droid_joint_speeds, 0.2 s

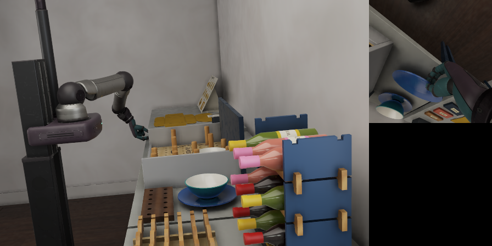R joints -57 87 51 57 -100 75 -61, 333 577 71, 96 1 -29, -28 -1 -96, 0, tips 15 43 123, 23 58 124, 6 58 123, -10 43 56, -22 42 51. Torso joints 736. Base. Camera 497 -1664 556, 2 98 -19, 100 -4 -8

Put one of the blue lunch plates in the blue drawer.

[-0.21, -0.09, -0.26, 0.05, -0.22, 0.26, 0.26, 1.00, 0.000, 0.000, 0.000, 0.000, 0.000, 0.000, 0.000, 0.000, 0.000, 0.000, 0.000, 0.000, 0.000, 0.000, 0.000, 0.000, 0.000, 0.000, 0.00]
